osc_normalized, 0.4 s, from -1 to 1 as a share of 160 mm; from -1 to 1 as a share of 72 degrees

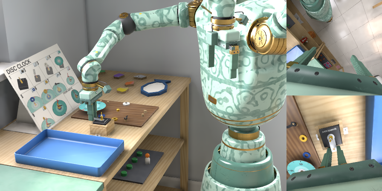R 566 -244 61, 0 1 -100, 69 73 1, 17. L 335 339 394, 0 0 -100, 0 100 0, 110. Base. Camera 1063 1480 825, -36 -86 -36, -92 40 -3

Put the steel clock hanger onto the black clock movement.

[0.000, -0.002, 0.000, 0.000, 0.000, 0.000, 0.42, 0.000, 0.000, 0.000, 0.000, 0.000, 0.000, -1.00, 0.000, 0.000, 0.000]
